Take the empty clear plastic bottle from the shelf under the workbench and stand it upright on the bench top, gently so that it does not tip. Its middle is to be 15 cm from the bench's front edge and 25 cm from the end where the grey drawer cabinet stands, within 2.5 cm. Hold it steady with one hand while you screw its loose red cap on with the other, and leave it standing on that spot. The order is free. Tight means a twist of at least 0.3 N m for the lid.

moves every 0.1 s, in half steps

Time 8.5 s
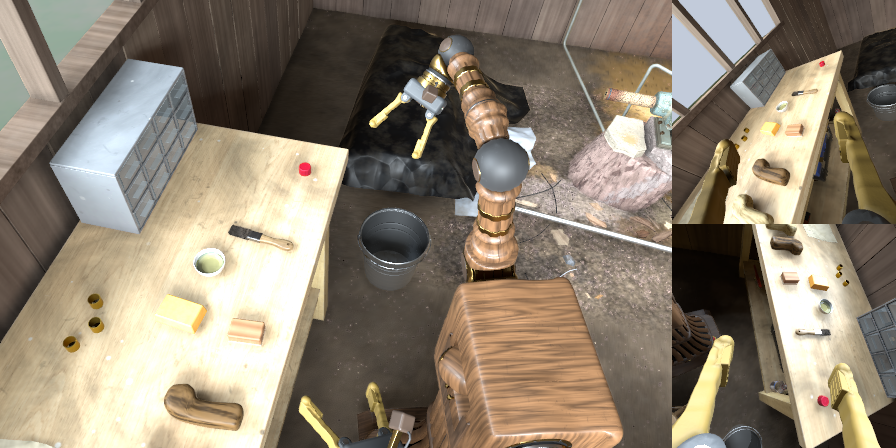C553 R538711465445570455423480561100e584677417 L506713327461527588590531530100e581721228

R504500499 L504500501
R502500500
R501508496497500495500
R497524491492498486500e468506507
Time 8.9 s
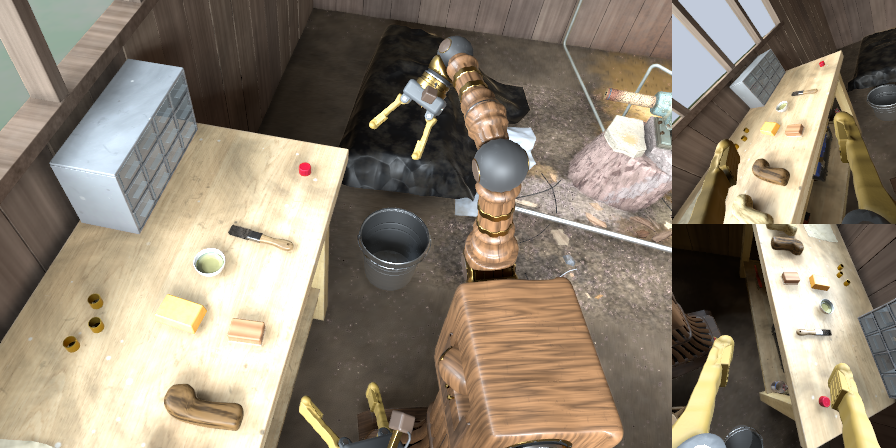C553 R538712465446571454423481561100e583677416 L506713327461527588590531530100e581721228

R497544483488496478500e466506510
R494564477483496467500e461508514
R493584470481494458500e454510519
R493606468482492448500e447512527
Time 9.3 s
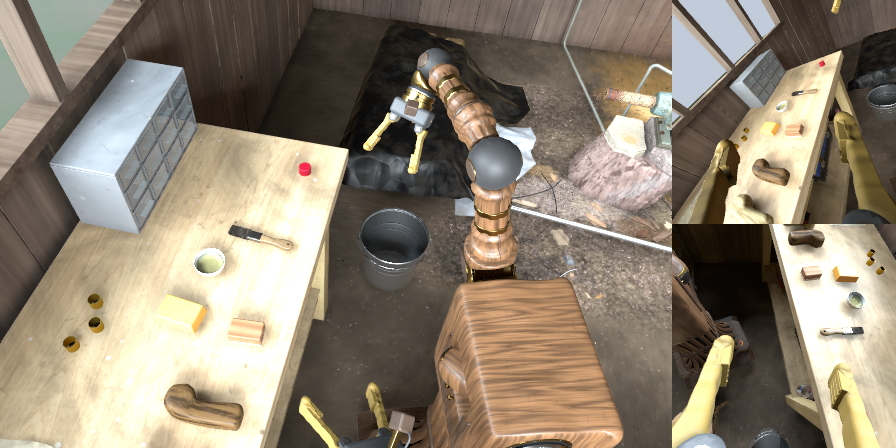C553 R536724461463575445420503560100e581678418 L506713327461527588590531530100e581721228

R495632471484486440500e436518540
R498662477488480437500e421526558
R504700489496472439500e405538579
R511732498503464446500e394554600
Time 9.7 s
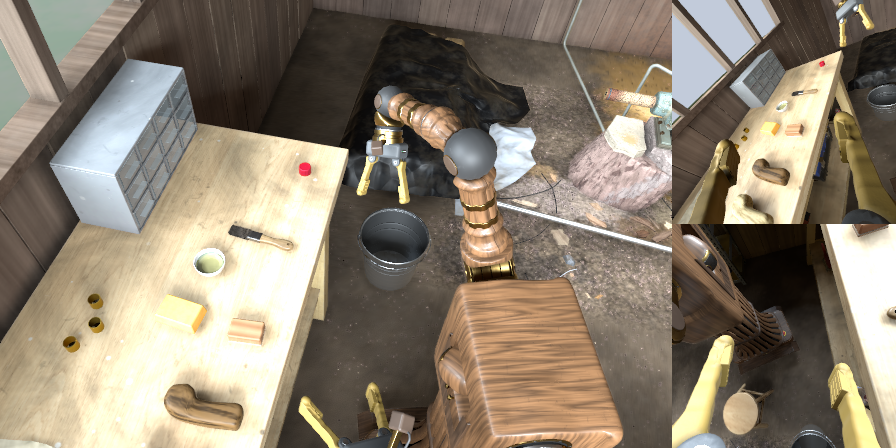C553 R535754457499579438420537548100e572680427 L506713327461527588590531530100e581721228

R522752504507456461500e389572615
R533758499506450475500e392592624
R542756491504446490500e402608625
R548748478499444504500e416622624
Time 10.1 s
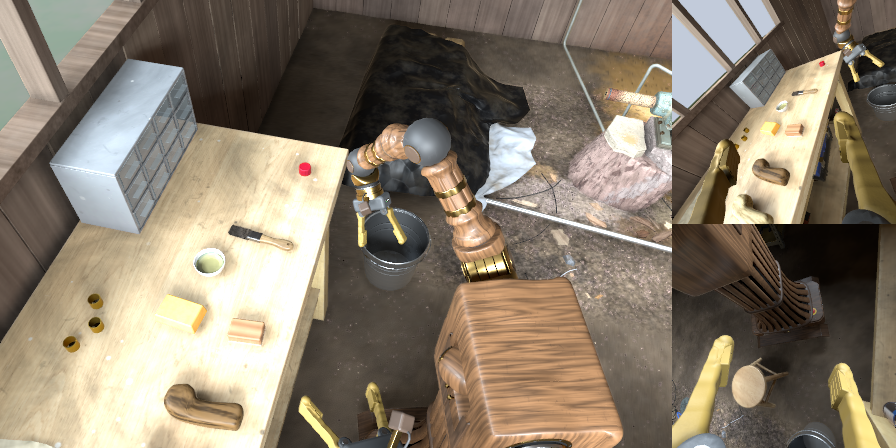C553 R540799456530577444416549523100e557693448 L506713327461527588590531530100e581721228

R549734462495446517500e435634621
R546716445493450529500e455640612
R538694429489456541500e474642605
R526670417490464549500e492640596
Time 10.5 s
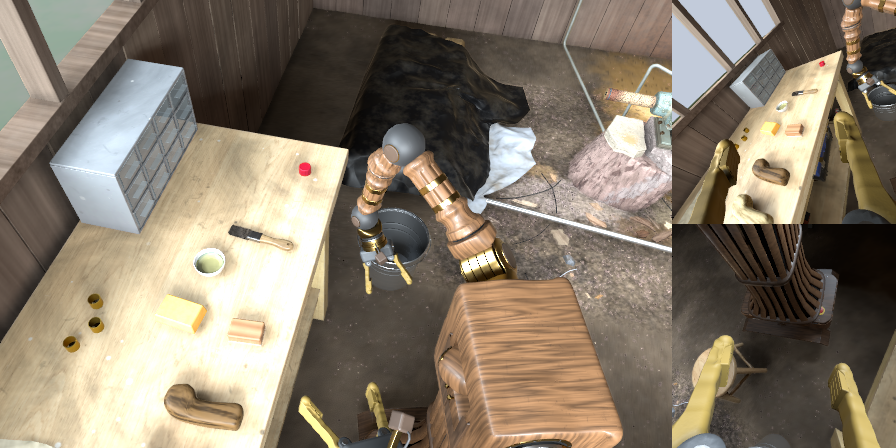C553 R548836446533579449407535494100e550715469 L506713327461527588590531530100e581722228

R509644412488474557500e510636587
R492618413492484561500e524628575
R477590423493494564500e538618565
R462564435497502564500e549606557
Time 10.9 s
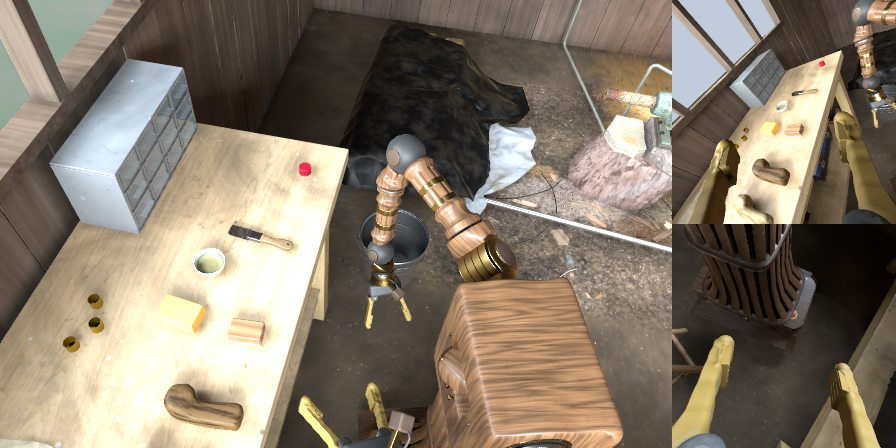C553 R546857431510583446402500483100e554738484 L506713327461527588590531530100e581721228

R453542451499508563500
R448522471504514560500
R447508489507518554500
R451498502508518546500
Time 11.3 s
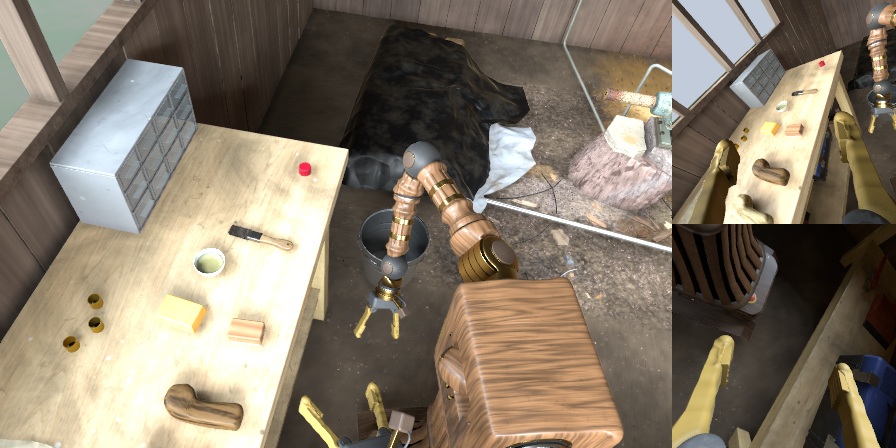C553 R537861425477582448406467490100e567752493 L506713327461527588590531530100e581721228

R458492511510518538500
R465488514509516532500
R475488516506512523500
R485490514504508515500
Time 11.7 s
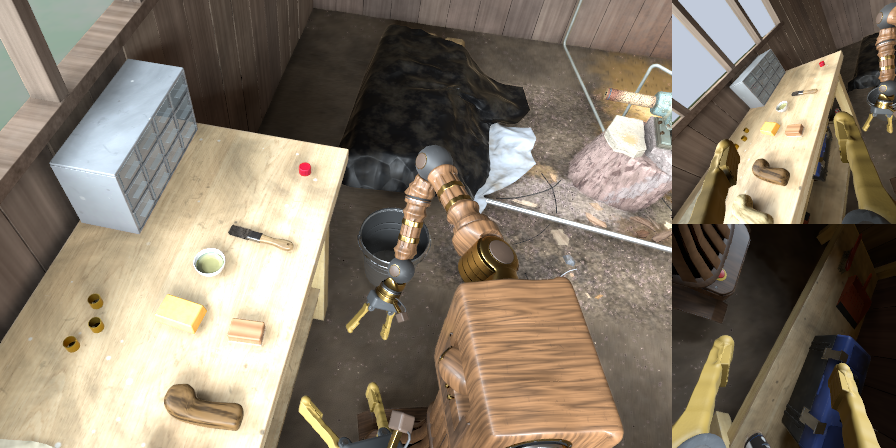C553 R531860427459579454413451496100e576758496 L506713327461527588590531530100e581721228

hold
hold
R504494503
hold
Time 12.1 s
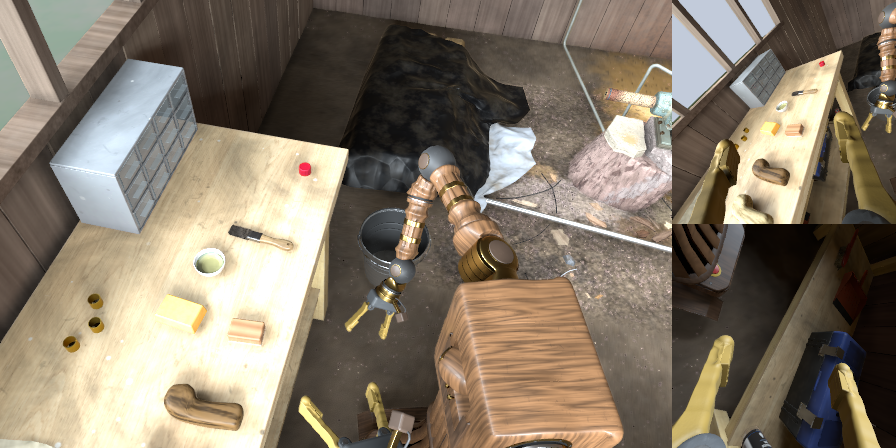C553 R530860427457578455414450497100e578759496 L506713328461527588590531530100e581721228

R504494503502500500500
hold
R501500504500502502460
R499508506495510503460
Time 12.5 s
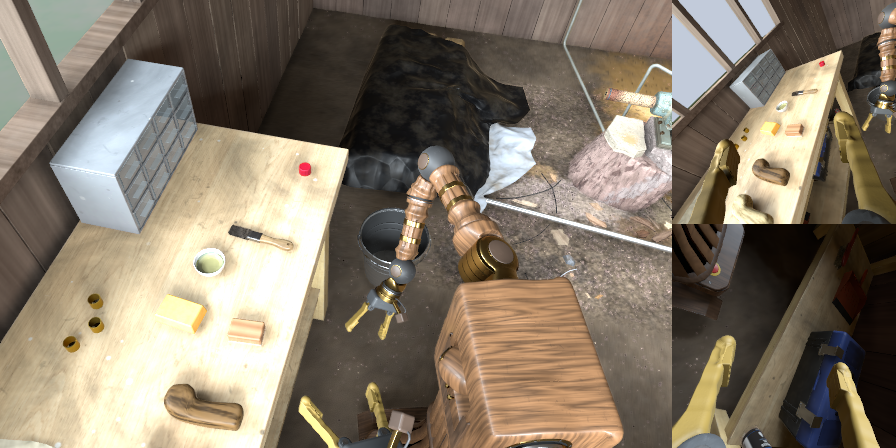C553 R530860427456578455414449497090e577759496 L506713327461527588590531530100e581721228

R494518511493518505460
R490526521491528507467
R485534526488536508500
R483538530486542510500
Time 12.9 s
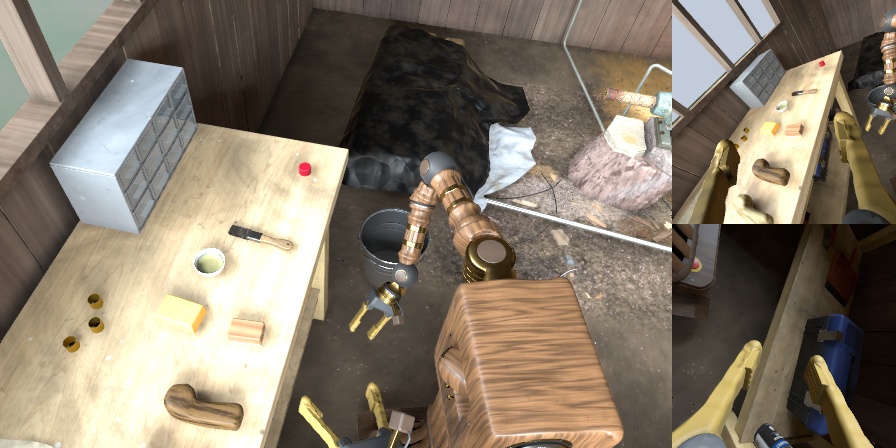C553 R527865431446574460417446514048e579764496 L506713328461527588590531530100e581721228

R479536529486544512500
R478534533484544511500
R476530534484544511500
R473528538484544509500
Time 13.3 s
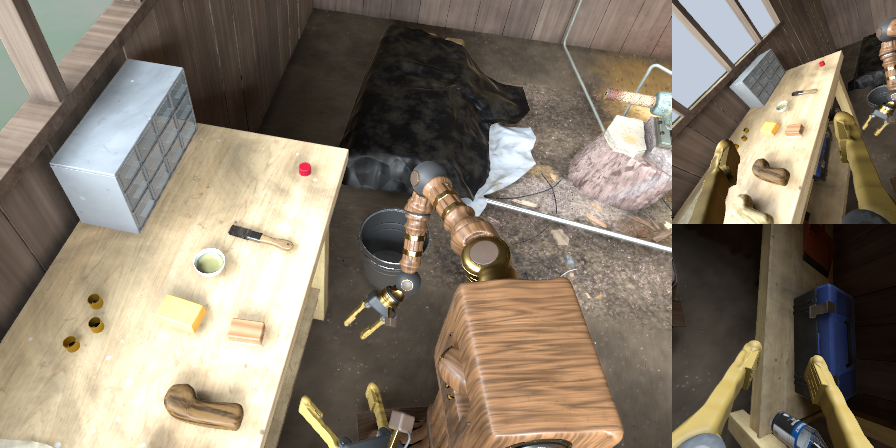C553 R523871436432566469428444540048e574771494 L506713328461527588590531530100e581721228

R473526540486546510500
R472524544486546510500
R472520546486546512500
R470518546486544512500
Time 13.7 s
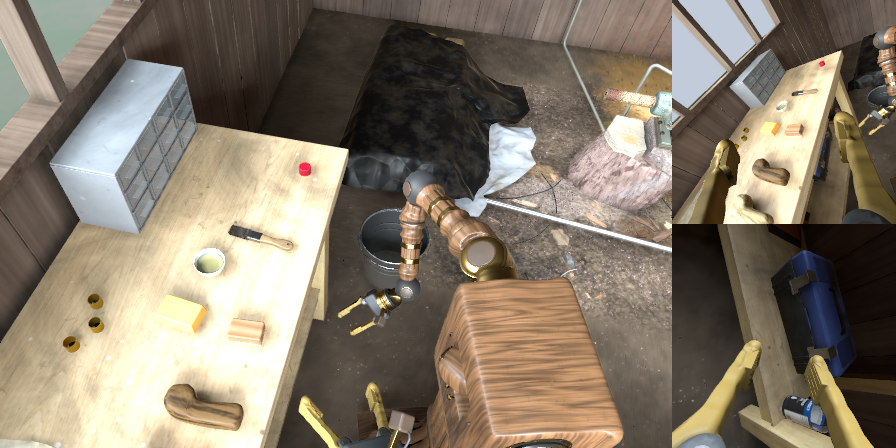C553 R517875444421560484445445563048e569777491 L506713328461527588590531530100e581721228

R470516546486544512500
R470514546486544510500
R470512546486544510500
R470512546486544510500
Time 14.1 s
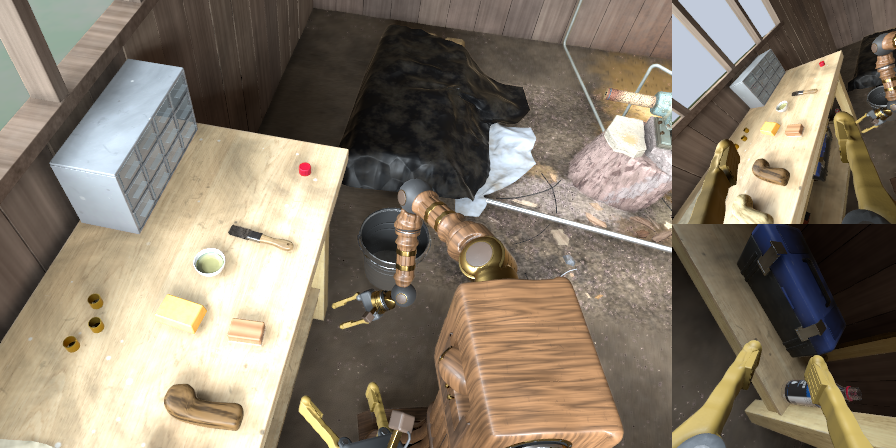C553 R512878452416554500467448579048e566782488 L506713328461527588590531530100e581721228

R472512548486544510500
R472510548486544512500
R472508548486544510500
R470506548486544510500
